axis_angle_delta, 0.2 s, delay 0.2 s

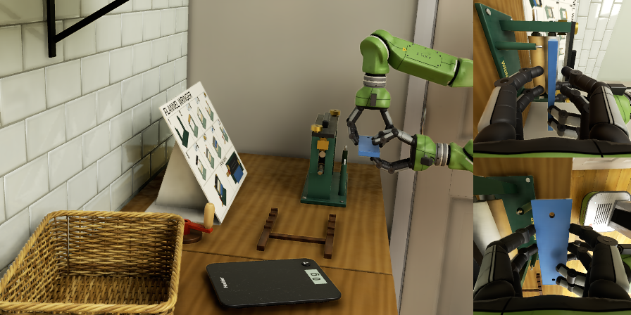R 600 -165 1041, 0 0 -100, -100 0 0, 48, tips 18 -31 146, 18 32 146, -18 32 146, -18 -31 146. L 580 -98 1034, 100 -1 0, 0 0 100, 27, tips 19 22 147, 18 -22 146, -18 -22 146, -18 22 147. Base. Camera 666 1589 1442, 16 -95 -26, -98 -18 5

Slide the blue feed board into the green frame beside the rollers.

right position: 0.0 0.0 0.0; gripper: 3.3; thumb: 0.0 2.1 -0.6; index: 0.0 -3.3 -1.1; middle: 0.0 -3.2 -1.1; ring: 0.0 3.1 -1.1
left position: 0.0 -0.1 0.0; gripper: 1.4; thumb: 0.0 -0.8 0.0; index: 0.0 0.7 0.0; middle: 0.0 0.5 0.0; ring: 0.0 -0.7 0.0
base: 0.0 0.0 0.0
